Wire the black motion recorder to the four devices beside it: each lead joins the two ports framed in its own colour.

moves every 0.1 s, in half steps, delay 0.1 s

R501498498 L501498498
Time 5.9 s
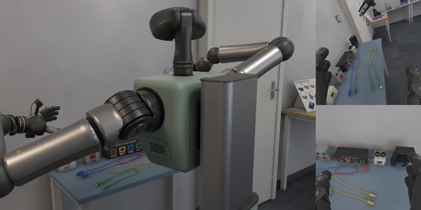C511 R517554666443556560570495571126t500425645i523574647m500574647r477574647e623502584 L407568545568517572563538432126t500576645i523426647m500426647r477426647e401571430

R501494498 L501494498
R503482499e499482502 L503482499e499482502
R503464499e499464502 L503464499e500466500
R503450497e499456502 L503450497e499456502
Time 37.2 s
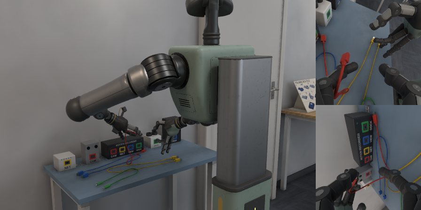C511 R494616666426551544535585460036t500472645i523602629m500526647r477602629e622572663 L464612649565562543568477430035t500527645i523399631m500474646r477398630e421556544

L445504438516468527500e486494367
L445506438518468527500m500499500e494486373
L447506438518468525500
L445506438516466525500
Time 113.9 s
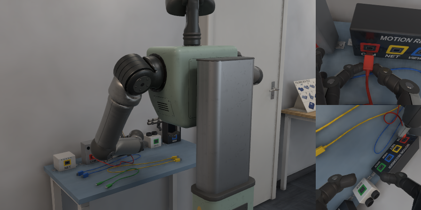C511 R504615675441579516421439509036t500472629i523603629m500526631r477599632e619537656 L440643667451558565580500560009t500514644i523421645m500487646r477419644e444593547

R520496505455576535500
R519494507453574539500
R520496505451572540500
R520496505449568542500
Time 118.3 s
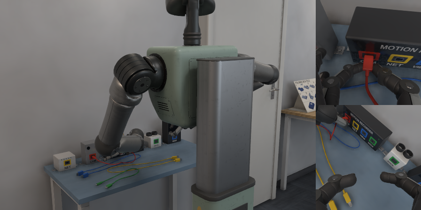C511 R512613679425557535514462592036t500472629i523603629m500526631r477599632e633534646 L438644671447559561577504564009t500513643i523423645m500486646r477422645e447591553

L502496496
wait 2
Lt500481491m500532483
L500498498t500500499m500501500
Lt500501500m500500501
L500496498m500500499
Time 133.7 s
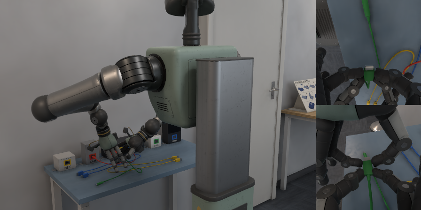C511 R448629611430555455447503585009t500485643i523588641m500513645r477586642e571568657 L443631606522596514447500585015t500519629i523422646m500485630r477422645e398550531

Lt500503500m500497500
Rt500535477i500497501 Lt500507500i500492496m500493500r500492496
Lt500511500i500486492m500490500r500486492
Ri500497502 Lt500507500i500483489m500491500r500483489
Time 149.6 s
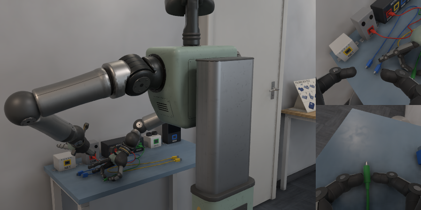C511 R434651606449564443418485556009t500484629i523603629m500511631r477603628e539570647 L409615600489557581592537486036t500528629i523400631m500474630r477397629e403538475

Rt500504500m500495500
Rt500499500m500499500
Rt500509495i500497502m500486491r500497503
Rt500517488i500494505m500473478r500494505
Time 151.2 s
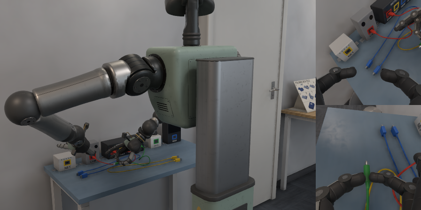C511 R449637629430567473448479583004t500487630i523579644m500508632r477584642e574568657 L409615600489557582592537486036t500528629i523400631m500474630r477397629e403538475

R560494585508546501500t500515490m500478484e579494496
R560496585508546501500e569492495
R560496585508546501500t500513491m500479485r500498500e563492493
R560498585508546501500t500514491e555496490
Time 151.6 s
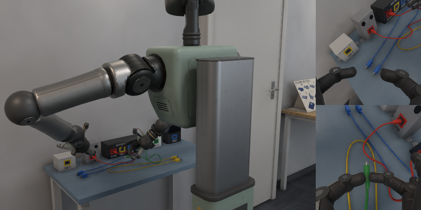C511 R462636649426567502479474594004t500487630i523577645m500508632r477581644e590566656 L409615600489557581592537486036t500528629i523400631m500474630r477397629e403538475

R558498583510546501500r500498501e545498487
R558502583510546501500t500515490m500478483e537500487
R556502584508546501500t500517488m500474480r500499501e529500488
R558504587508548501500m500475480r500498501e521504490
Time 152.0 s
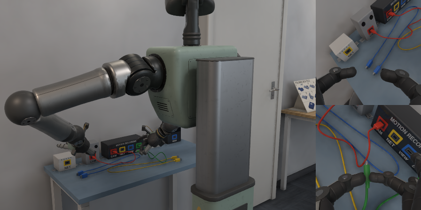C511 R475637668432566531512468594004t500487630i523577645m500508632r477579645e599566654 L409615600489557581592537486036t500528629i523400631m500474630r477397629e403538475

R556504582510546501500t500515490i500499501m500478484e513506491
R558506585510546501500t500517488m500474480e507508492
R556506584510546501500t500519486m500471476e498510494
R554508584508546501500t500521484i500501500m500469472e490514495
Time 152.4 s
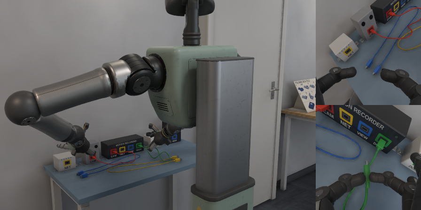C511 R487638687446563556543463582004t500487630i523577646m500508632r477577646e602567652 L409615600489557581592537486036t500528629i523400631m500474630r477397629e403538475

R554510584508546501500t500523481m500467468e484516495
R550510584508544499500i500500499e478516496
R542510579508540499500i500499500e470516500
R519508562506526500500t500525479m500465464
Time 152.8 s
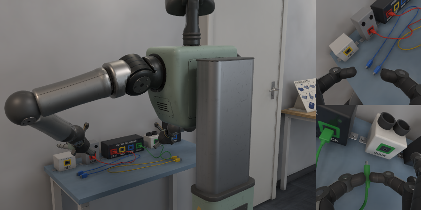C511 R498640706469560574567459562004t500487630i523577645m500509632r477577646e598570651 L409615600489557581592537486036t500528629i523400631m500474630r477397629e403538475

R499506544504514500500i500501500
R492504527t500524480m500466466
R491504515t500521483i500497501m500469472r500497501
R496500506t500518487i500494502m500473478r500495502
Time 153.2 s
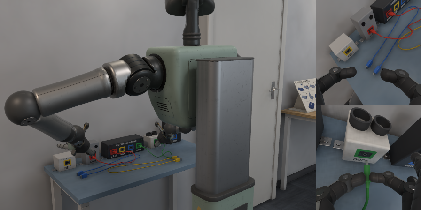C511 R499642715476558578573458554004t500487630i523578645m500509632r477577646e593572651 L409615600489557581592537486036t500528629i523400631m500474630r477397629e403538475

Rt500515489m500477483
Rt500513490i500499501m500479485r500499500
Ri500502499r500502499
hold
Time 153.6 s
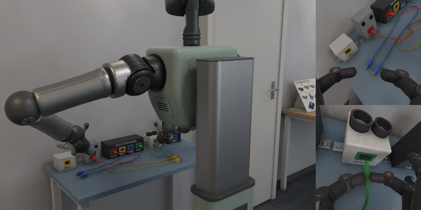C511 R498642715476558578573458554004t500487630i523573647m500509632r477573647e593572651 L409615600489557581592537486036t500528629i523400631m500474630r477397629e403538475

R498500502i500503499r500503499
R494498504498500500500
R494498506
R496498506
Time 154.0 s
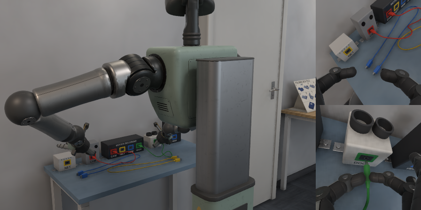C511 R497642716476559577573458554004t500487630i523577646m500509632r477576646e592573651 L409615600489557581592537486036t500528629i523400631m500474630r477397629e403538475

R496498506
R498498506
R498498504
hold
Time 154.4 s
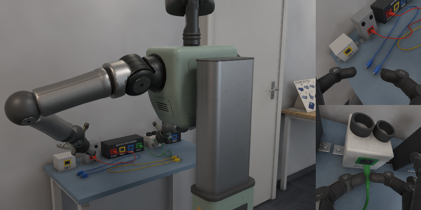C511 R496642717476559577573458554004t500487630i523577646m500509632r477576646e591573651 L409615600489557581592537486036t500528629i523400631m500474630r477397629e403538475

Rt500516489i500501499m500476481r500501499
Rt500518487m500473478
Rt500521484m500469472
R498498504t500523482m500466468
R496498506t500525479m500464464
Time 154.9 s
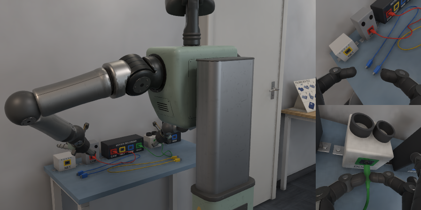C511 R496642717476559577573458554004t500487630i523578645m500509632r477577645e591573651 L409615600489557581592537486036t500528629i523400631m500474630r477397629e403538475

R495498508
R493496508
R493496510
R493496512
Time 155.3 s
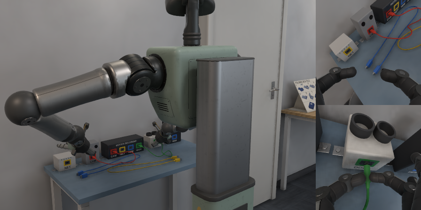C511 R496642718476559577573458555004t500487630i523578645m500509632r477577645e590573651 L409615600489557582592537486036t500528629i523400631m500474630r477397629e403538475

R491496513
R491498511
R493496512
R491496513
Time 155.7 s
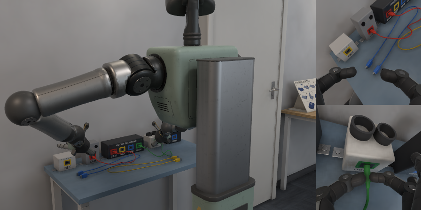C511 R495642719476559577572458555004t500487630i523578645m500509632r477577645e589573651 L409615600489557582592537486036t500528629i523400631m500474630r477397629e402538475

hold
hold
R495498510
R498498504
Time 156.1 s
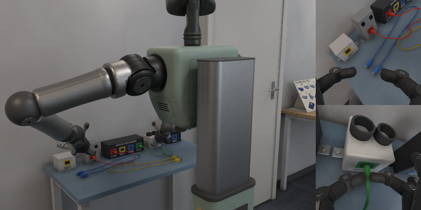C511 R495642719476559577572458555004t500487630i523578645m500509632r477577645e589574651 L409615600489557582592537486036t500528629i523400631m500474630r477397629e402538476

R500498500
R502498498e500494504
R502498496
R504498496
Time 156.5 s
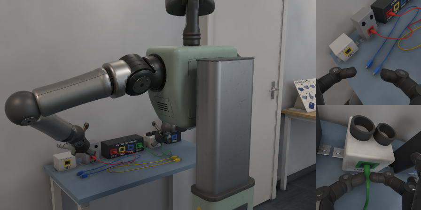C511 R495642719476559577573458554004t500487630i523578645m500509632r477577645e590573652 L409615601489557581592537486036t500528629i523400631m500474630r477397629e402538475

Rt500522481i500498501m500467469r500499501
Rt500519485i500494503m500471475r500494502
Rt500516488m500475480r500495502
Rt500518486i500498501m500473477r500498501
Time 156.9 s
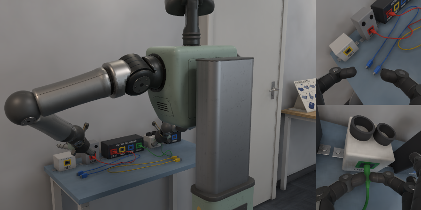C511 R495642719476559577573458554003t500487631i523574647m500508633r477573646e590573652 L409615600489557581592537486036t500528629i523400631m500474630r477397629e403538475

Rt500519485i500502499m500471475r500502500
Rt500510494i500502499m500484490r500501500
R502500498t500500499i500501500m500499500r500499500
Rt500499500i500499500m500501500
Rt500499500
R502494494t500499500m500502500
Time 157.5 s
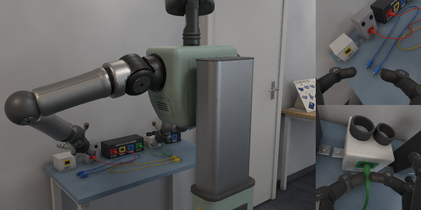C511 R495642718476559577573458554005t500486630i523574647m500509633r477573647e590573651 L409615600489557581592537486036t500528629i523400631m500474630r477397629e403538475

R505484486t500498500i500504499m500503500r500504498
R510466469500498502500t500495499i500508497m500506499r500509496
R516450449498498502500t500493499i500514493m500508499r500517492 L502498498
R519446431492492503500t500492499i500517490m500509499r500515492e556480496
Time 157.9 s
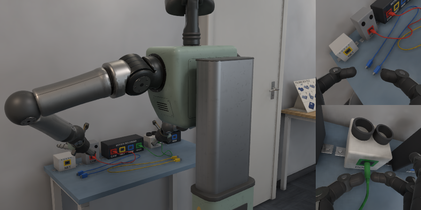C511 R497637714475559577572459555012t500484630i523579645m500513632r477579644e595571651 L409615601489557581592537486036t500528629i523400631m500474630r477397629e403538475

R516448415483484509500t500490499i500517489m500510499r500516490e569478489
R515450407479478512500t500491500i500513491m500509499r500512491e574478481
R513454405477476512500t500494500i500509493r500511492e567474483
R512464417479478510500t500497500i500506495
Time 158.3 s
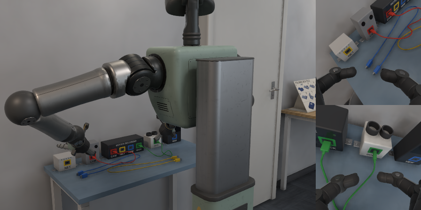C511 R500626695462565565567471568032t500474629i523597633m500524631r477597634e611565648 L409615600489557582592537486036t500528629i523400631m500474630r477397629e403538475

R509474438483484509500i500504497r500504497
R505488464490490505500
R501496486i500501499
R500498498498498500500
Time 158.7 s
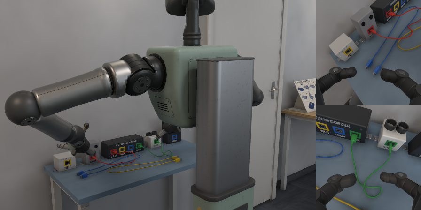C511 R501622683452569554561481577036t500472629i523602629m500526631r477602629e616562647 L409615600489557581592537486036t500528629i523400631m500474630r477397629e403538475

hold
hold
hold
Rt500498503m500503503
R502500498t500488511m500514511
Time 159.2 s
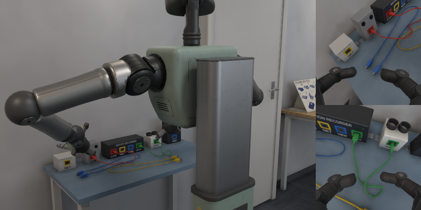C511 R501622684452570554560482578037t500472629i523602629m500526631r477603629e616562648 L409615600489557581592537486036t500528629i523400631m500474630r477397629e403538475

Rt500472517m500531516
Rt500460514m500539513
Rt500464506m500533505
Rt500476500m500519500
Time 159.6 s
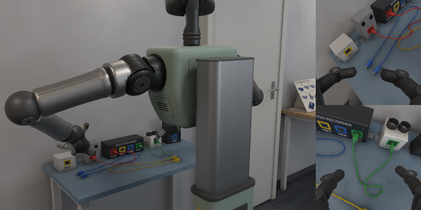C511 R501622684452570554560481578113t500435647i523602629m500566648r477603629e616562648 L409615600489557581592537486036t500528629i523400631m500474630r477397629e403538475

Rt500489498
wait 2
Lt500502503m500498503
Lt500512511m500487512
Lt500528517m500469517
